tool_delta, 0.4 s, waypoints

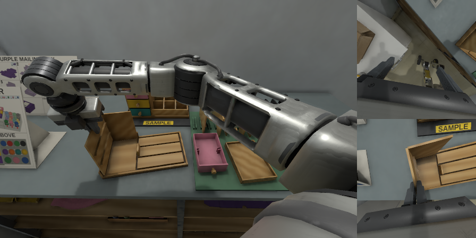R -266 329 325, -5 96 26, 99 0 16, 4. L -473 188 62, 0 100 0, 87 0 50, 110. Base. Head -30 41. Camera 1346, 0 66 75, 100 0 0

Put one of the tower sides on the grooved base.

R510494514499499499496 L500500500 B500500500
